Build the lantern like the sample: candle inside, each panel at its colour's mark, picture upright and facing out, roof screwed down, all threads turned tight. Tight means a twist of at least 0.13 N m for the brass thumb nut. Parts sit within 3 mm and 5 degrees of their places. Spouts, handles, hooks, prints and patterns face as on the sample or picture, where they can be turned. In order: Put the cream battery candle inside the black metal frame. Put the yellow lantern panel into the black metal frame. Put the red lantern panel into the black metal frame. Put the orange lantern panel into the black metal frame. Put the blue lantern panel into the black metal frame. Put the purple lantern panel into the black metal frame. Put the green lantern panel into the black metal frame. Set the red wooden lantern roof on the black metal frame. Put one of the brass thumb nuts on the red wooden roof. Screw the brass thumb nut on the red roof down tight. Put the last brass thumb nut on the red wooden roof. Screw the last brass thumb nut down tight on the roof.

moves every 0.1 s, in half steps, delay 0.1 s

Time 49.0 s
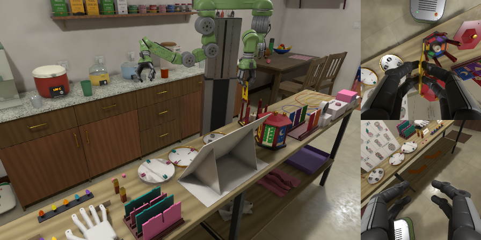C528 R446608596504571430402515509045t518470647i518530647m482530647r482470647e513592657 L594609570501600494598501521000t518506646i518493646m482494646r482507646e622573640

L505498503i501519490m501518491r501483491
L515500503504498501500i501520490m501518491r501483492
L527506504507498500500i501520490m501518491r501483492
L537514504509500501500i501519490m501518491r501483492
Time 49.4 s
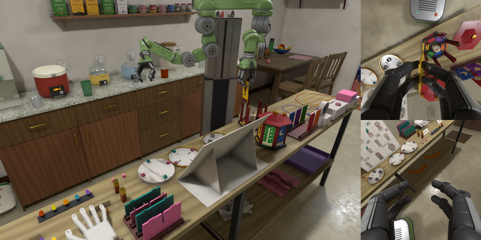C528 R445608597504571430402515509045t518470647i518530647m482530647r482470647e513592657 L596609570501600495597500522000t518506646i518493646m482494646r482507646e624572640

L532522503509500501500i501519490m501518491r501483491
L518526503i501519490m501518491r501483491
L506522502502500501500i501520490m501518491r501483491
L502514501i501520490m501518491r501483492
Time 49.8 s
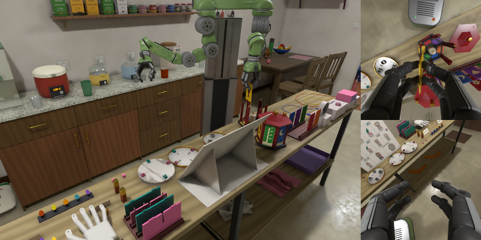C528 R446608596504571430402515509045t518470647i518530647m482530647r482470647e513592657 L601614570500600500597500522000t518506646i518493646m482494646r482507645e625574640

L499504502500500500500i501519490m501518491r501483492
L500500503i501519490m501518491r501483492
Li501519490m501518491r501483491
Li501519490m501518491r501483491
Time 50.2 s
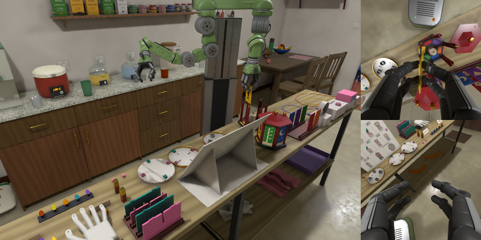C528 R445608597504571430402515509045t518470647i518530647m482530647r482470647e513592657 L600616570500600501597500522000t518506646i518493646m482494646r482507646e625575640

Li501519490m501518491r501483491
L503502502i501520490m501518491r501483492
L503508502i501520490m501518491r501483492
L503512502i501519490m501518491r501483492
L504508498i501519490m501518491r501483492
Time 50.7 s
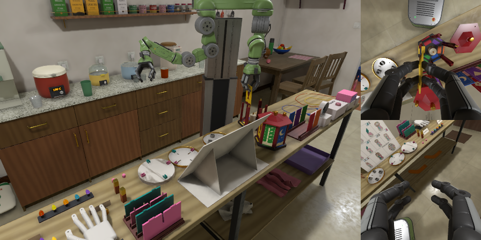C528 R446608597504571430402515509045t518470647i518530647m482530647r482470647e513592657 L601616570500600501598500522000t518506646i518493646m482494646r482507646e625575640

L504510501i501519490m501518491r501483492
L504512505496500499500i501519490m501518491r501483492
L501516508493500500500i501519490m501518491r501483491
L502520511491500499500i501519490m501518491r501483491
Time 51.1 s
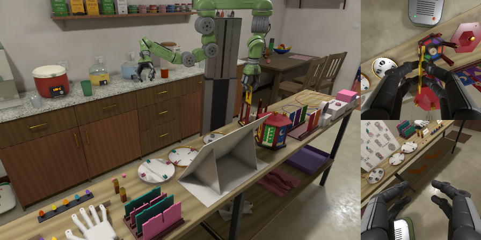C528 R445608597504571429402515509045t518470647i518530647m482530647r482470647e513592657 L601617570500600498598501522000t518506646i518493646m482494646r482507645e626577641

L503520510492500497500i501519490m501518491r501483492
hold
hold
L504516498
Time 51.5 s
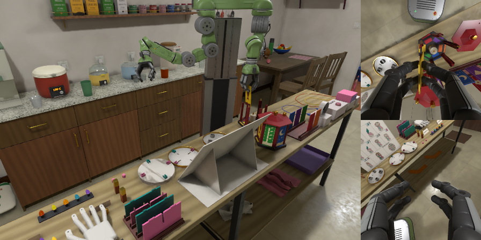C528 R445608597504571429402515509045t518470647i518530647m482530647r482470647e513592657 L600617572501600493598501522000t518506646i518493646m482494646r482507645e626580644

hold
L506510499
L506500499
L506484499
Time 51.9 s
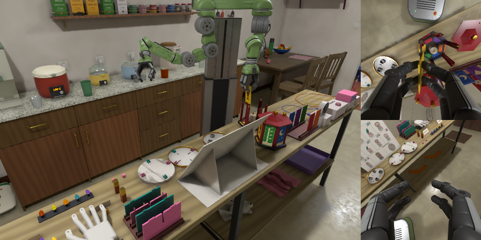C528 R445608597504571429402515509045t518470647i518530647m482530647r482470647e513592657 L600617572501600493598501522000t518506646i518493646m482494646r482507645e626579644

L504460501
L509454504e502476497
L525466510e509492501
L538484515t501487494r500482491e513504506
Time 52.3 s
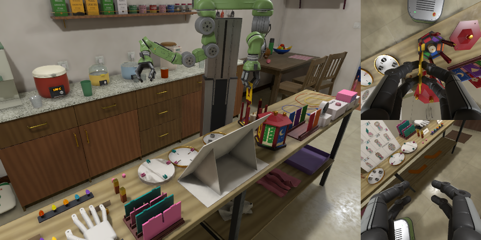C528 R446608596504571430402515509045t518470647i518530647m482530647r482470647e513592657 L602610571501600494598501522000t518506646i518493646m482494646r482507646e626575644

L546494515e518504513
Re500498500 L541498512e515506510
Re500496500 L524500507e508506503
L509502504
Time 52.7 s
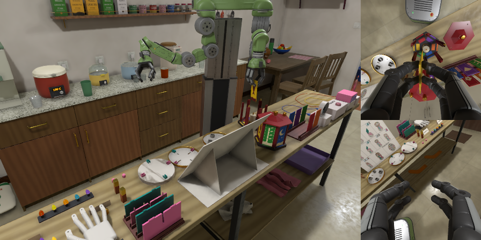C528 R446608597504571429402515509045t518470647i518530647m482530647r482470647e513592657 L609609574501600494598501522000t519506646i518493646m482494646r482507646e629576646

hold
hold
hold
hold
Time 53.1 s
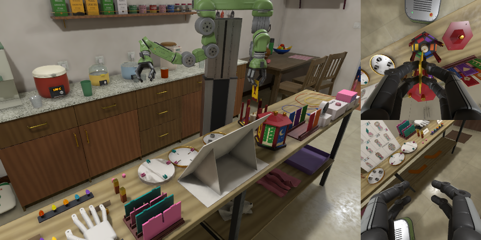C528 R445608596504571430402515509045t518470647i518530647m482530647r482470647e513592657 L610609574501600494598500522000t519506646i518493646m482494646r482507646e629577646

L490498497
L475502490502500501500
L460508484504500501500
L454514482504500501500
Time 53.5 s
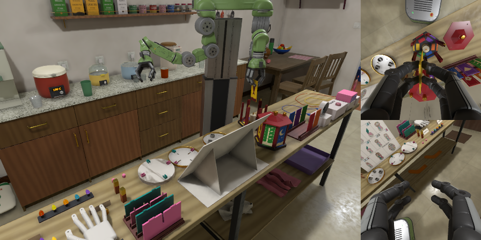C528 R446608597504571429402515509045t518470647i518530647m482530647r482470647e513592657 L607610573501600495598500522000t519506646i518493646m482494646r482507646e627576643

L466522486
L486530495502502501500
L502522501
L505510503500500503500
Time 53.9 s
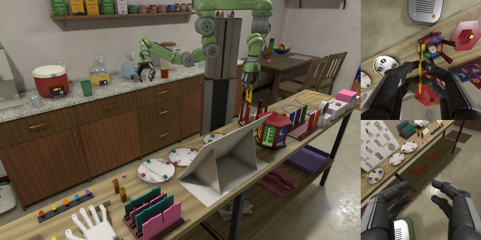C528 R445608596504571430402515509045t518470647i518530647m482530647r482470647e513592657 L600614570501600497598500522000t519506646i518493646m482494646r482507646e625578640

hold
hold
hold
L500500500
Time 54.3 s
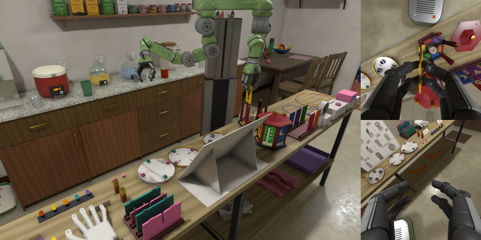C528 R446608597504571430402515509045t518470647i518530647m482530647r482470647e513592657 L601616570500600498598501522000t519506646i518493646m482494646r482507646e625578640

hold
hold
L502504504
L502510504t499487493i501519491m501518491r501481490
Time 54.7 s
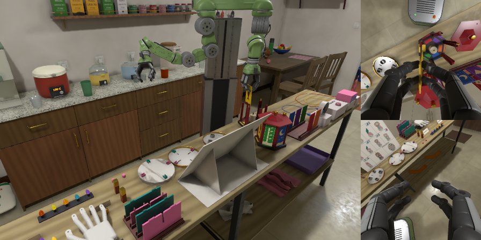C528 R445608596504571430402515509045t518470647i518530647m482530647r482470647e513592657 L601616569500600498598501522000t519506646i518493646m482494646r482507646e625579640

L503510500e498498499
L502510497e498494499
L503512500497500498500e501502506
L503514507495500497500e501512516
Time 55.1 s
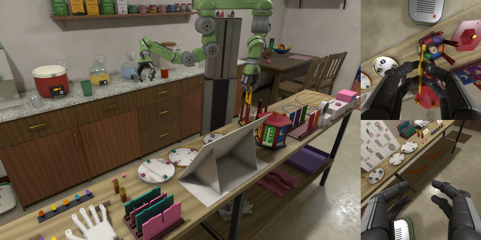C528 R445608597504571429402515509045t518470647i518530647m482530647r482470647e513591657 L600617569500600497598501522000t518506646i518493646m482494646r482507645e625578640

L502518511492500497500e504518525
Re498498499 L502522511492500497500e503526524
L504520508494500498500
Lt500488494i500520490m500519490r500483492
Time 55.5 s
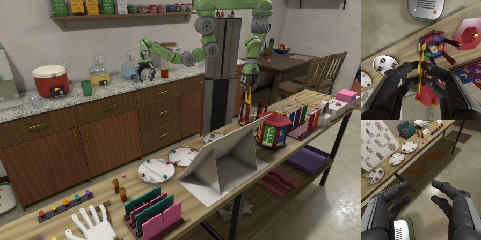C528 R445608597504571429402515509045t518470647i518530647m482530647r482470647e513591657 L600617571502600491598500521000t518506646i518493646m482494646r482507645e625581644

L506518499
hold
L504516498
L506508499
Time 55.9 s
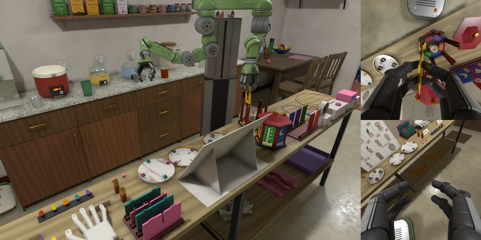C528 R445608597504571429402515509045t518470647i518530647m482530647r482470647e513591657 L600617571501599490598501521000t518506646i518493646m482494646r482507645e625581645

L506494499
L506474499
L507456500
L517458507
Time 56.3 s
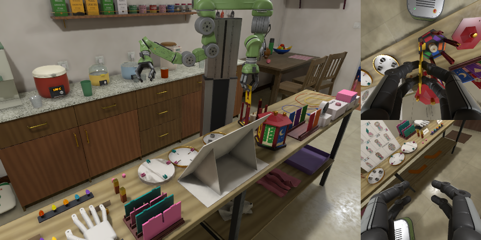C528 R446608596504571430402515509045t518470647i518530647m482530647r482470647e513591657 L600614571502600491598500522000t518506646i518493646m482494646r482507646e625577644

Re500498500 L531474512e509496504
Re500496500 L543490516e514508508
L546496515
L533498509
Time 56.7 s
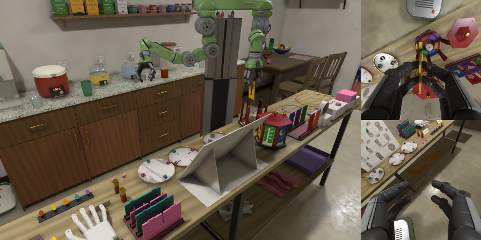C528 R445608597504571429402515509045t518470647i518530647m482530647r482470647e513591657 L607609573502600491598500522000t518506646i518493646m482494646r482507646e628577646

L517502504
hold
hold
L500498503
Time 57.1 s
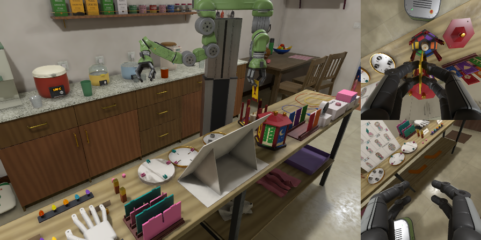C528 R446608596504571430402515509045t518470647i518530647m482530647r482470647e513591657 L610610573502600491598500522000t518506646i518493646m482494646r482507646e629578647

hold
hold
hold
hold
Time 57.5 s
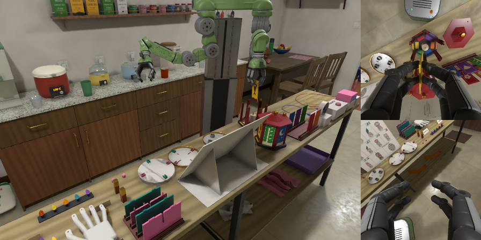C528 R445608597504571430402515509045t518470647i518530647m482530647r482470647e513591657 L610609573502600491598500522000t518506646i518493646m482494646r482507646e629578647

L503500502
hold
hold
hold
L488498504500500503500
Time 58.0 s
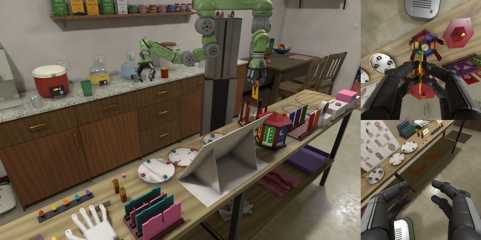C528 R445608596504571430402515509045t518470647i518530647m482530647r482470647e513591657 L610610573502600491598500522000t518506646i518493646m482494646r482507646e629578647

L472496505501500506500
L458498504504500508500
L450504504503500510500
L465518504
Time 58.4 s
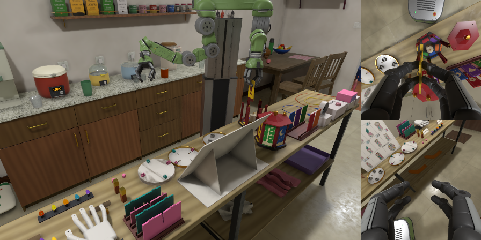C528 R446608597504571430402515509045t518470647i518530647m482530647r482470647e513591657 L603610574498600493598504522000t518506646i518493646m482494646r482507646e628576646

L484528506498500503500i500519491m500518491r500482491
L498524506
L504512505
hold
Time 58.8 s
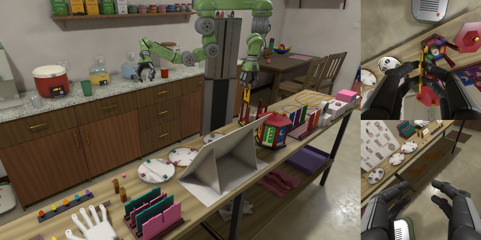C528 R445608596504571430402515509045t518470647i518530647m482530647r482470647e513591657 L599614574496600492597506522000t518506646i518493646m482494646r482507645e627580646

hold
hold
hold
L500500503
